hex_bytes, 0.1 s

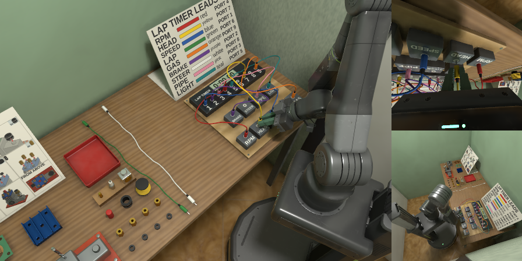R 257 967 692, -67 71 22, -30 0 -95, 11. Base. Camera 1042, 1 83 56, 100 -1 0

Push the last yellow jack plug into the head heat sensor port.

818801814800800800FFC800800800
